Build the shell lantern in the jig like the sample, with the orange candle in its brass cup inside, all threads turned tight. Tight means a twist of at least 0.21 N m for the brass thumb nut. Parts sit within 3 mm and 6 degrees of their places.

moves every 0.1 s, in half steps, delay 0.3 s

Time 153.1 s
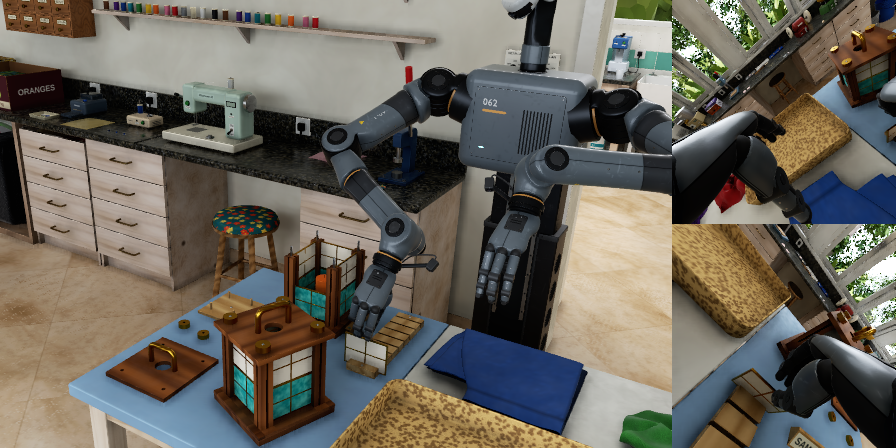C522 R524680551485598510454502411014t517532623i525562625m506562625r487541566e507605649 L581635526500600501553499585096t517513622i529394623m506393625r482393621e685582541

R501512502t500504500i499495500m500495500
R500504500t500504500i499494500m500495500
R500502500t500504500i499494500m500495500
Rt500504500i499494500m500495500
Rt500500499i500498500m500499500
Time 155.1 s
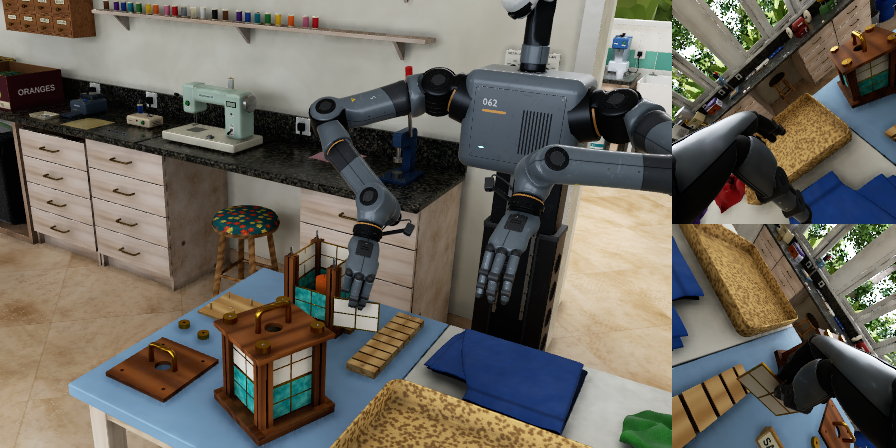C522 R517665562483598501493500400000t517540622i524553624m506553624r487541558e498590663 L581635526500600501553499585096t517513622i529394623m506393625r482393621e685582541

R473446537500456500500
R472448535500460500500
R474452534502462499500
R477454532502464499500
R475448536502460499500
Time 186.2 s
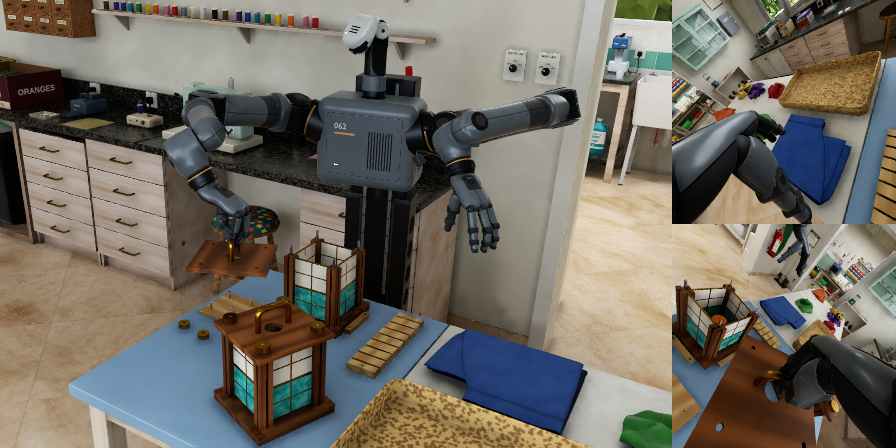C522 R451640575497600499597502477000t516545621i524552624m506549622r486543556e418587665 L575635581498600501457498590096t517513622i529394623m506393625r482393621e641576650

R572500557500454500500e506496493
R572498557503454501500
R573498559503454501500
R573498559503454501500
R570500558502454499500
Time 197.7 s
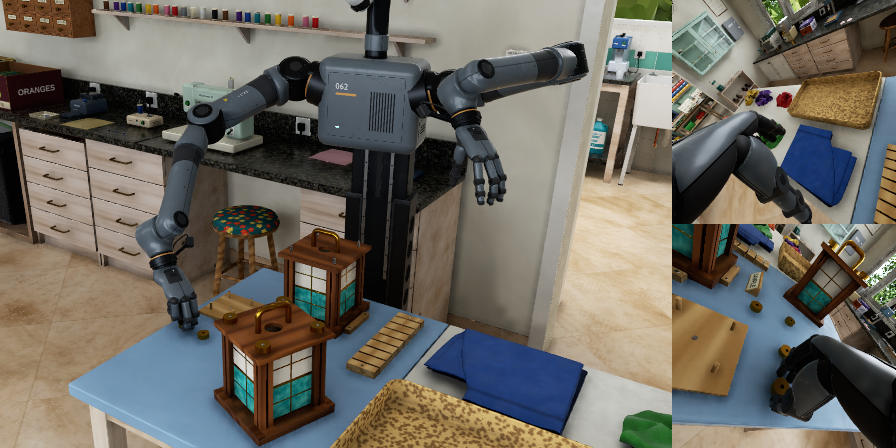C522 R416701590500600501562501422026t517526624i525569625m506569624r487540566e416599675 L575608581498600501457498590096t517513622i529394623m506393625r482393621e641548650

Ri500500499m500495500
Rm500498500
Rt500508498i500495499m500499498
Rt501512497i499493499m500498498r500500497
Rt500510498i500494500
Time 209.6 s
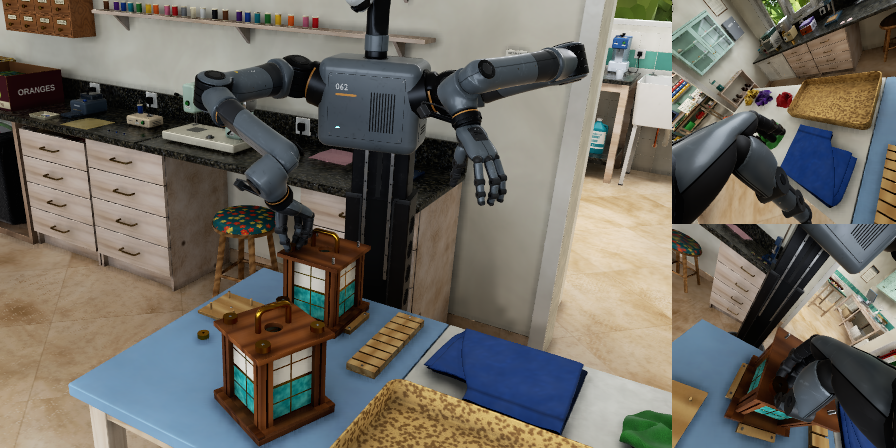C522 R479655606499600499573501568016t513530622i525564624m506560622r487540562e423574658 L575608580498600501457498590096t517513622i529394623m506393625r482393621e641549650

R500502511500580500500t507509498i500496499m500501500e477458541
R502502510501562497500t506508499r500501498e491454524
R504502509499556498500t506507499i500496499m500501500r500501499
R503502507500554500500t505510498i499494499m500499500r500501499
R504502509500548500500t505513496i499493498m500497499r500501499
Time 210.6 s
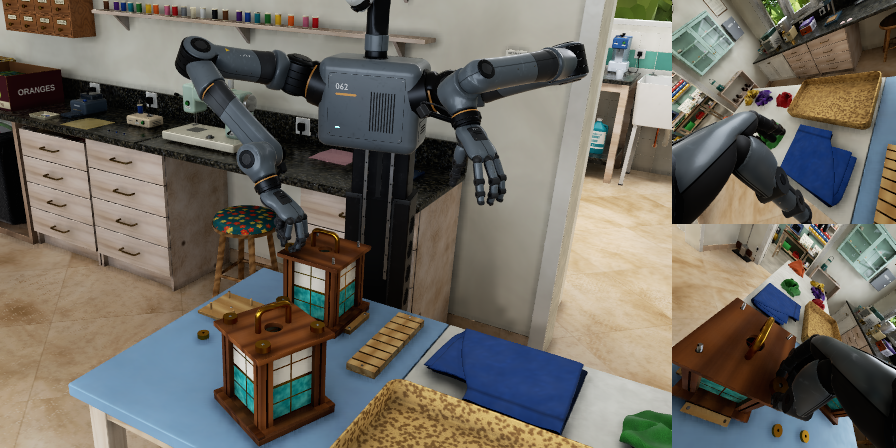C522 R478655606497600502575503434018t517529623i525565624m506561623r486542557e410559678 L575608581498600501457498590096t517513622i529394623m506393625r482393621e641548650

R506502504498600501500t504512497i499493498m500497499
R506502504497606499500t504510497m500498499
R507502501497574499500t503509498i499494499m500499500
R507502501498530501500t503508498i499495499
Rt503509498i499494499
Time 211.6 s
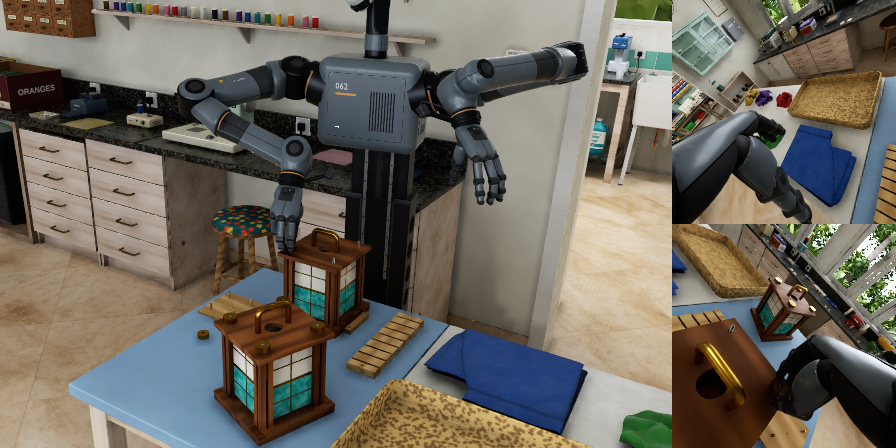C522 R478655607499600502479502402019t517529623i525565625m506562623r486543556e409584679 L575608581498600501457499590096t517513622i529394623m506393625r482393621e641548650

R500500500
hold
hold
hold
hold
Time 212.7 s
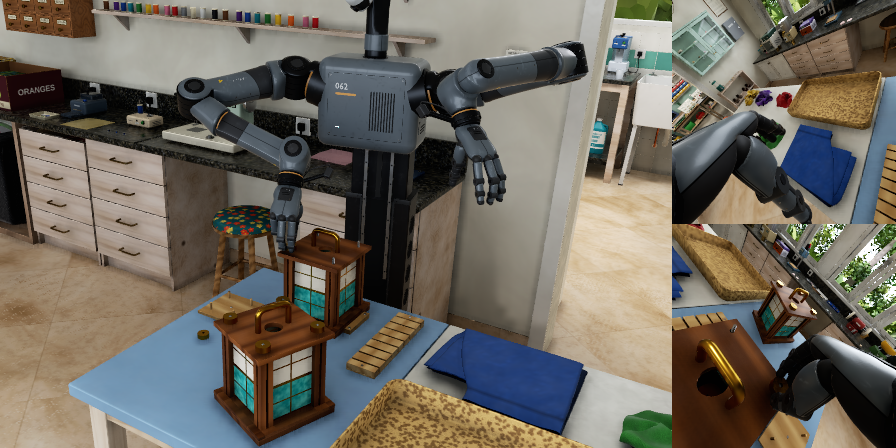C522 R478655607500600501487501401020t517528624i525567625m506562624r486543556e408584681 L575608581498600501457498590096t517513622i529394623m506393625r482393621e641548650

R503498501500420500500t500497500i500503500m500504500
R504498498499438498500
R502498499500450500500e525432462
R497498499501456502500m500501500r500499503e528440461
R497500499501456502500t499500500m500501501r500498506
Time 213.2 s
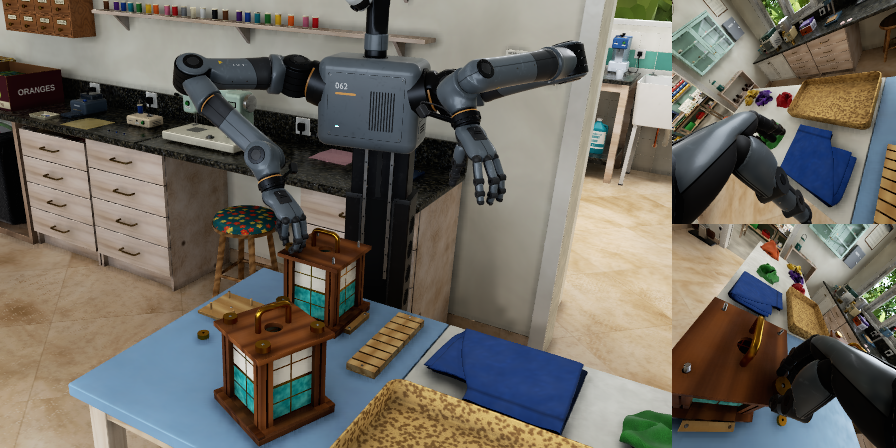C522 R479655607499600501566501425028t518524624i526570625m506567624r486543556e406568684 L575608581498600501457498590096t517513622i529394623m506393625r482393621e641548650

R500500500500450500500i500499500m500502501r500497507
R501500502502446499500r500499506
R502500504503444501500r500500505
R501500502501436502500
R501500502501416502500e523544459
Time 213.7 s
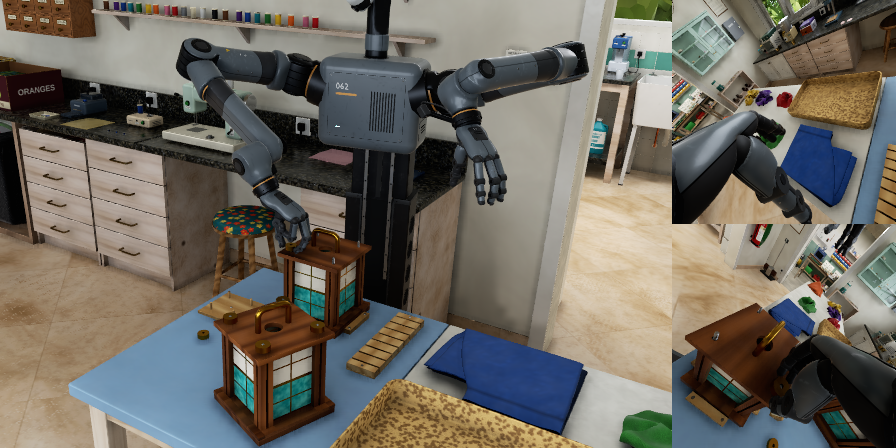C522 R479655607499600500592501461030t517523624i526571625m506569625r487540562e411558675 L575608581498600501457498590096t517513622i529394623m506393625r482393621e641548650

R503500501503396501500e543540439
R502500499503386501500
R502500499501386502500e563522432
R500500500501386502500
R498500501499386503500e570508442
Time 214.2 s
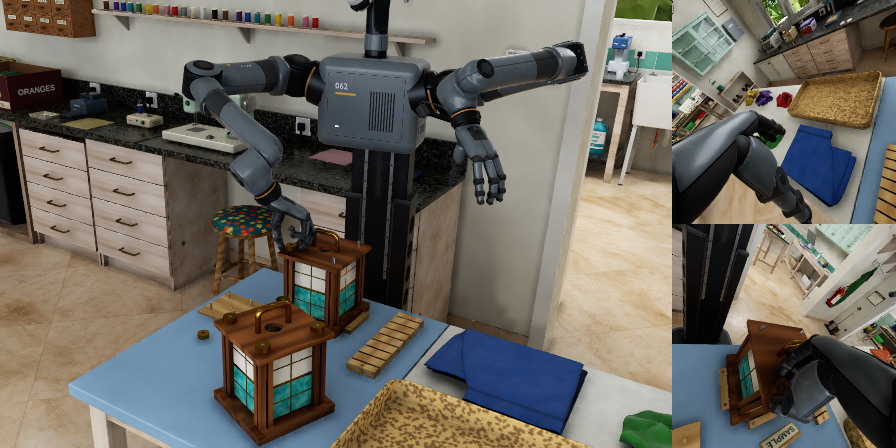C522 R479655607499600500592501538030t517524624i526570625m506570625r487540566e416570666 L575608581498600501457499590096t517513622i529394623m506393625r482393621e641548650

R498502501499386503500
R498502501500386504500t500501500i500497500m500499500e552496465
R497502499500386504500t500506499i500495499m500497499
R497500499500400504500t500503500m500496500e531484481
R500498500497444503500t500505500i500496500m500495500
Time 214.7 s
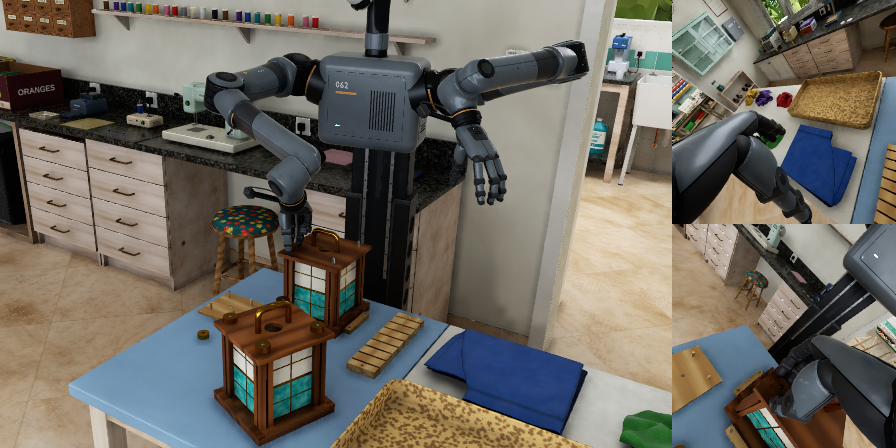C522 R479655608500600499509501600030t517523624i526570625m506570625r487540566e433574651 L575608581498600501457498590096t517513622i529394623m506393625r482393621e641548650

R500500500498498501500t501508498i500495499m500497499
R497500499498556501500t502523492i499487496m500491496r500500497
R497502499498596501500t504533486i499482493m500487493
R497500499500610500500t504527490i499485495m500491496r500500497e461504524
R496500502499614498500t505525491i499484495m500492497r500500497
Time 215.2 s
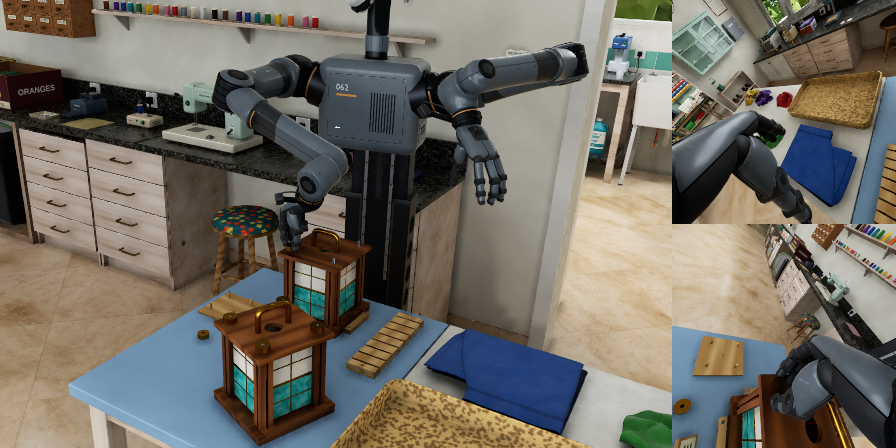C522 R479655607500600498463501593021t517528623i525566625m506564624r487540566e439572647 L575608581498600501457498590096t517513622i529394623m506393625r482393621e641549650

R497500503499616498500t506523493i499486496m500493498r500500497e437496546
R499500503499616498500t506520494i499487497m500494499
R499500503499616498500t506517495i499490497m500496499r500500497e431484562 Le500500500
R499500503499614498500t505512497i499492498m500499500
R499502503499614498500t505509498i499494498m500501500r500501497e444466570
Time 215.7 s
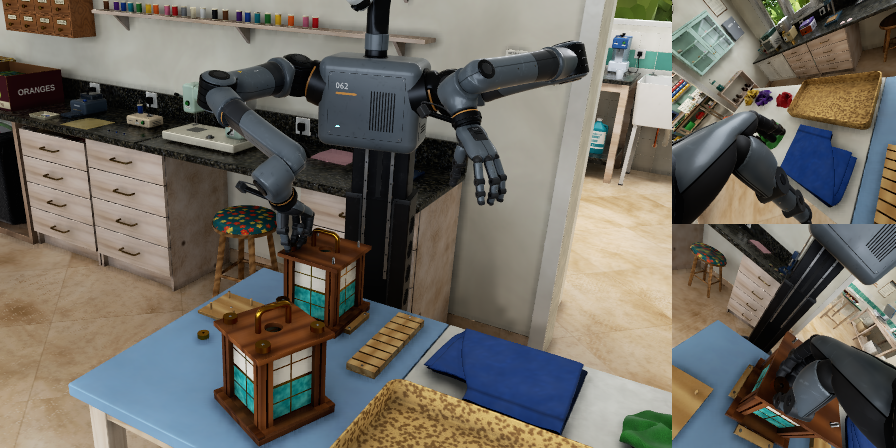C522 R479655607498600499562502578017t514530623i525565625m506562623r487541561e428574654 L575608581498600501457498590096t517513622i529394623m506393625r482393621e641548650

R500500504499608498500t504506499i500495499m500502501
R500500504499588498500t503505499
R500502504499570498500t503506499r500501499e487454530
R501502502499562498500m500499499
R501500502499554498500
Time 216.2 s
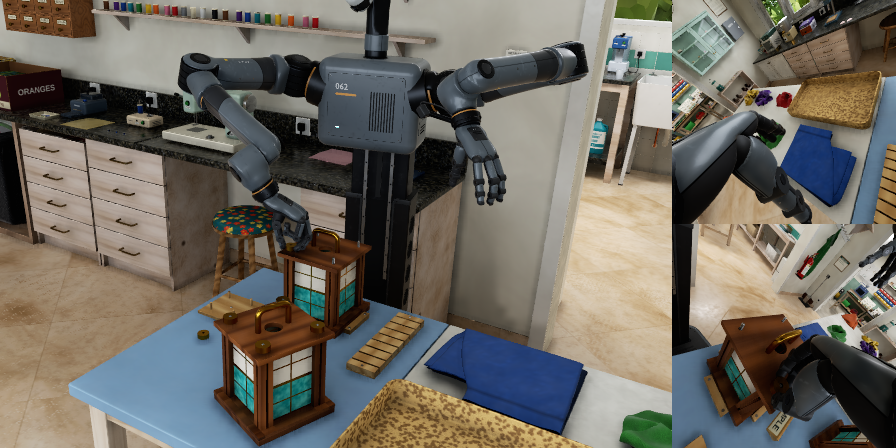C522 R479655607498600501599502486020t516528623i525566625m506563624r487541558e413566671 L575608581498600501457498590096t517513622i529394623m506393625r482393621e641549650

R502500505499546498500m500500499
R502500505499540498500t502507498i499494498e478526530
R504500505499538498500t503508498m500499500
R502502505499540498500t503510498i499494498
R502502505499554498500t504513497i499492498m500497499
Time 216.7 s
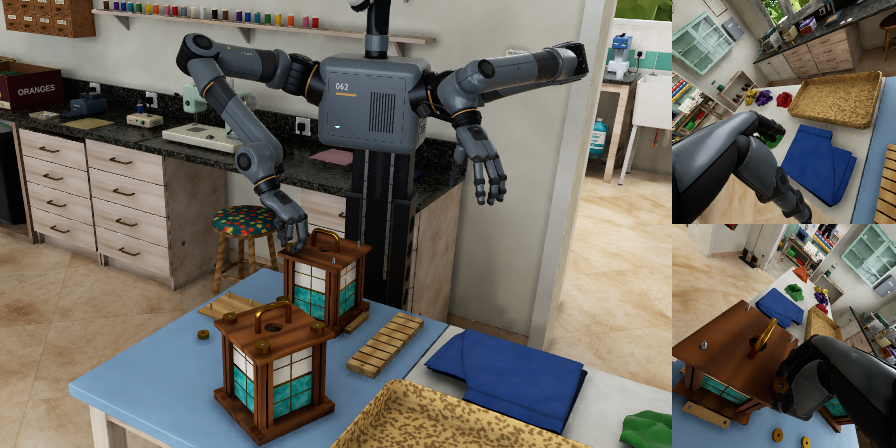C522 R479655607499600502579502439020t517528624i525565625m506563623r487542557e412555676 L575608581498600501457498590096t517513622i529394623m506393625r482393621e641549650

R504500505500574500500t504515496i499490497m500496498
R503500503498590501500m500495498
R505502502497602499500t504513497m500496499
R505500502497600499500t503509498i499493499m500497500
R504500500497560499500t501503500i500498500m500499500
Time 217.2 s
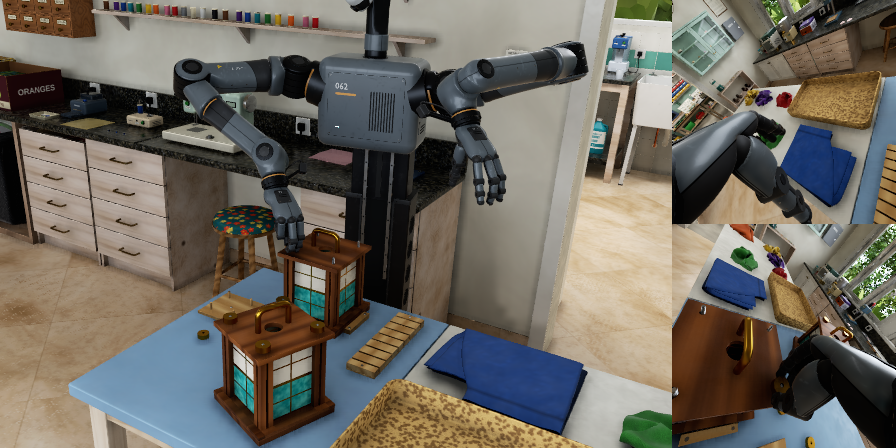C522 R478655607500600502535502406019t516529623i525565625m506563623r487542557e405572685 L575608581498600501457498590096t517513622i529394623m506393625r482393621e641548650

R504500500498508501500t500499500i500501500m500501500
R503500501501450502500t500499500i500502500m500502500
R503502501501408502500t501499500i500503500m500503500
R501500502500400500500t500498500i500503500m500503500e484436523
R501498502502404499500t500498499m500503499
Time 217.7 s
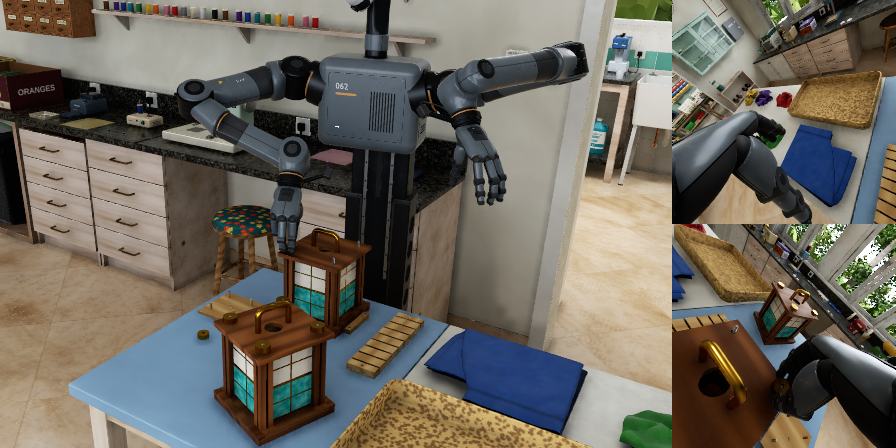C522 R479655607501600500488500401021t516527624i525566625m506564624r487542557e408585682 L575608581498600501457498590096t517513622i529394623m506393625r482393621e641548650

R500498500502420499500
R501496497499438498500t500499500
R502498499499448498500i500501500m500501501r500499504
R497498499500452500500m500501501r500498506
R497500499501450502500t500499500m500501501r500498507
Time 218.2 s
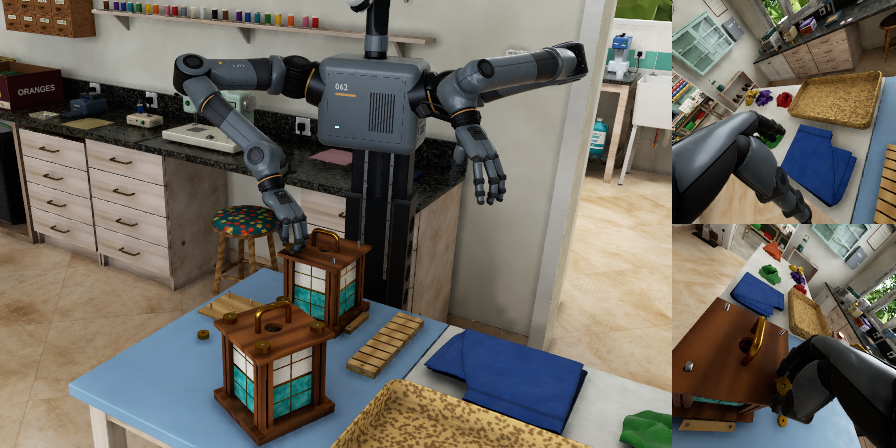C522 R479655607499600501567501426027t516525623i526570625m506568623r487542557e406569684 L575608581498600501457498590096t517513622i529394623m506393625r482393621e641549650

R501500502501446502500m500501501r500499506
R503500503503444501500
R501500502502444499500
R501500502500426500500r500500501
R500500500501402502500e535538447
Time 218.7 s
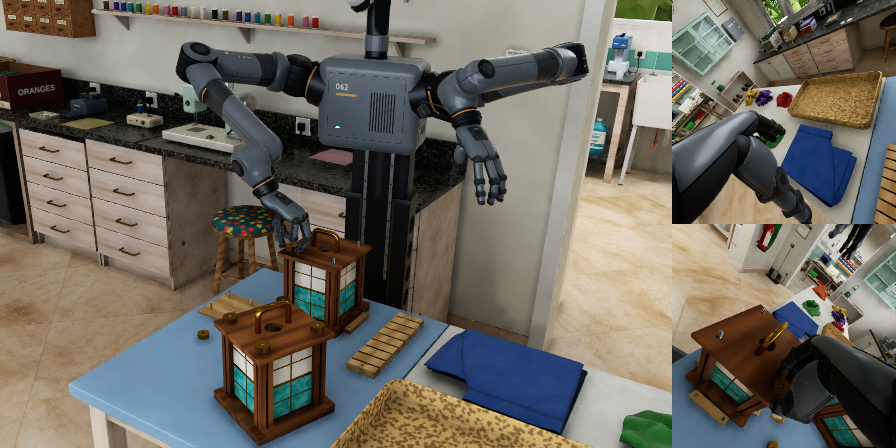C522 R479655607499600501594501466030t516524623i526570625m506569624r487540565e411560675 L575608581498600501457498590096t517513622i529394623m506393625r482393621e641549650

R502500499501390502500
R502500499501386502500e559528431
R501502502501386502500
R500500500502386504500e568510441
R498500501500386504500
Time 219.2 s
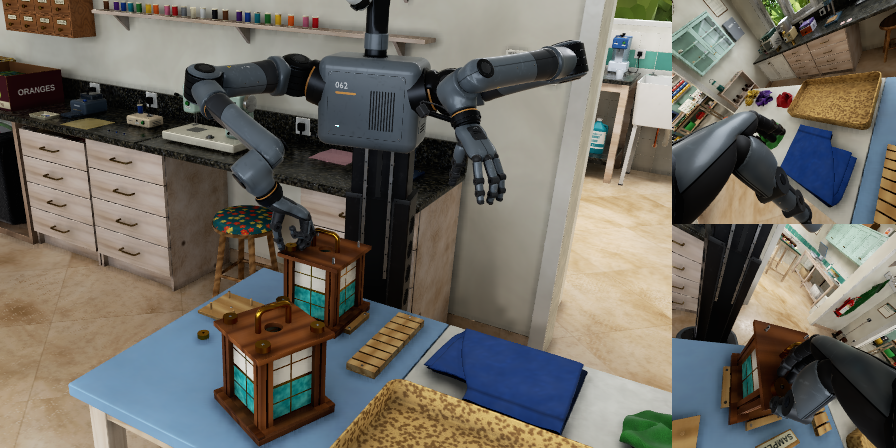C522 R479655607499600500588501548030t516524623i526570625m506570625r487540566e417572664 L575608581498600501457499590096t517513622i529394623m506393625r482393621e641548650

R500500500500384504500i500497500m500499500e562496457
R500500500500384504500t501501500i500497499
R497500499499388503500t501508499i500494499m500496499r500500499e533486481
R497500499499422503500t500502500m500497500r500500501
R497500499499468503500i500497500m500496500
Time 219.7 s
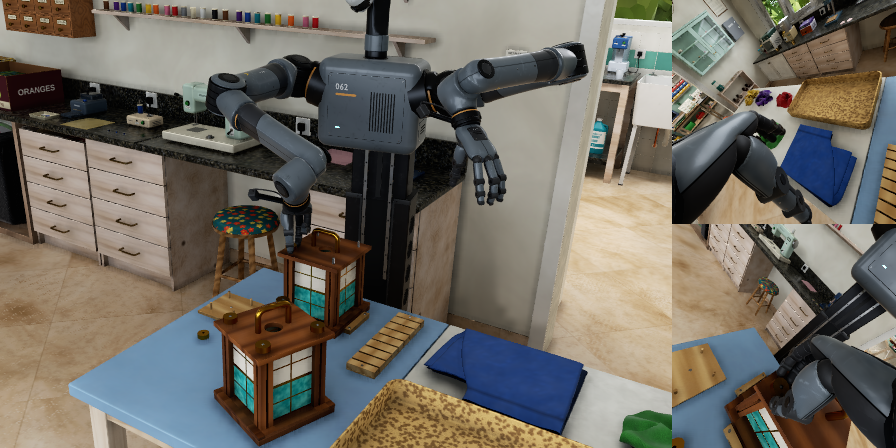C522 R479655608500600499497501600029t516524623i526569625m506569625r487540566e434575649 L575608581498600501457498590096t517513622i529394623m506393625r482393621e641549650

Rt501511497i500495498m500495498r500500499
Rt503527491i499488496m500489495r500500497
Rt505536485i499484494m500486493
Rt505532487r500500497
R498500501498502501500t505530488i499483495r500500497
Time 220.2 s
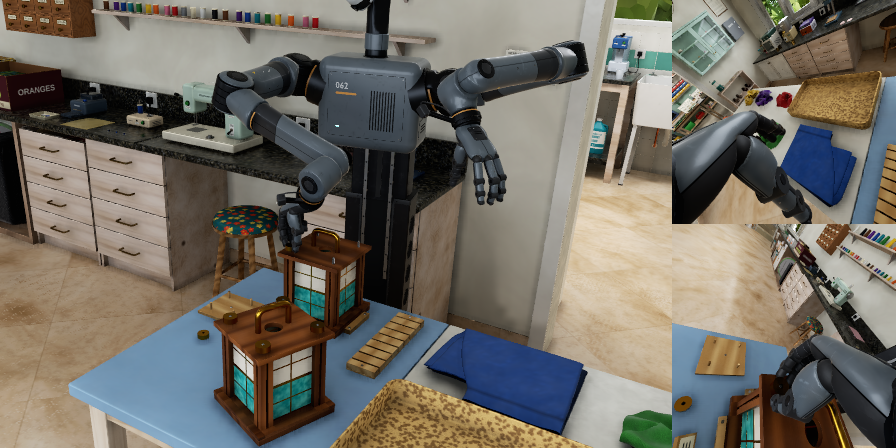C522 R479655607500600499453501588021t516527623i525565624m506563623r487540566e439573647 L575608581498600501457498590096t517513622i529394623m506393625r482393621e641548650

R496500502498534501500t505525491i499485496m500490496r500500497
R496498502499580498500t504518495i499489497m500493498r500500497e479508512
R496500502500606496500t504516496i499491498m500495499r500500497
R498500501499614498500t504515496i499492498m500496499e452504530
R498500501500616500500t504513496i499493498m500497499r500501498
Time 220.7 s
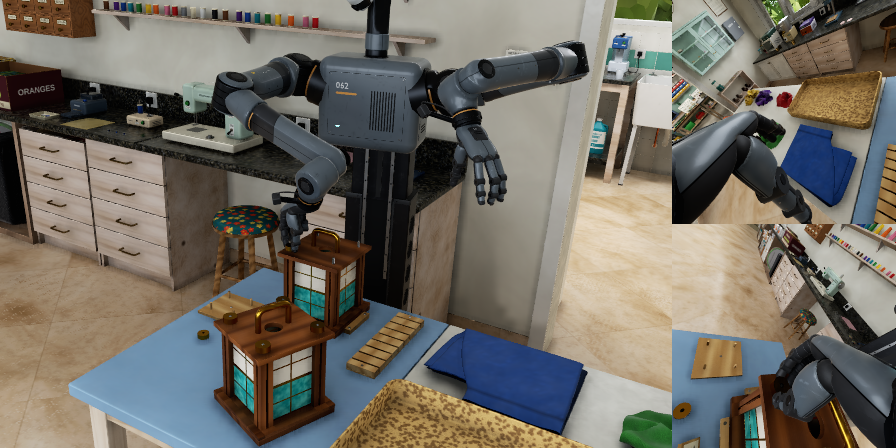C522 R479655607499600498471502596018t515529623i525564624m506562623r487540561e439574647 L575608581498600501457498590096t517513622i529394623m506393625r482393621e641548650

R499500503499616498500t504511497i500494498m500498499r500501498e438494548
R497500503499616498500t503510498
R497500503499616498500r500501499e435478565
R499500503500614500500t503514496i499493498m500497499
R499500503498614501500m500496499r500502499
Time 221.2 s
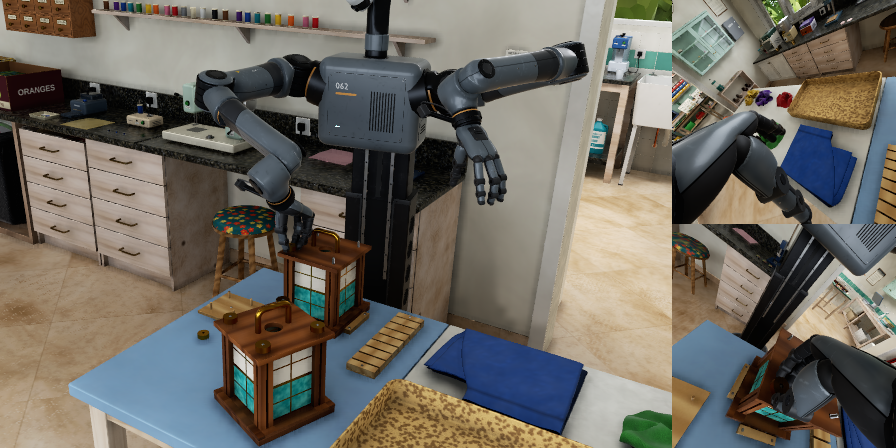C522 R479655607498600499570502571019t516528623i525565624m506563623r487541558e426574656 L575608580498600501457498590096t517513622i529394623m506393625r482393621e641548650

R499500503497598499500t504516496i499491498m500495499e464456556
R500500504498574496500i499490498
R501502502499560498500m500494498e497448517
R501502502500558500500t503513496i499491498m500495498
R500500504500554500500t503512497i499492498m500497499e500468511
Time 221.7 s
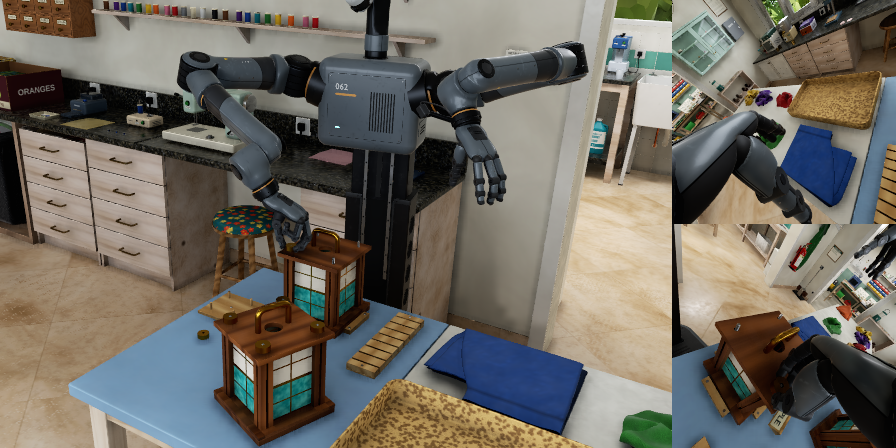C522 R478655607497600501598503480019t516529623i525566625m506563624r486543556e412566672 L575608581498600501457498590096t517513622i529394623m506393625r482393621e641549650

R502500505499548498500t502510497i499493498m500498499e485510524
R504502505499546498500t502508498i499494498e474552534
R502500505499546498500m500499500
R502502505498558501500
R503502503498578501500t503510497i499493498m500497499
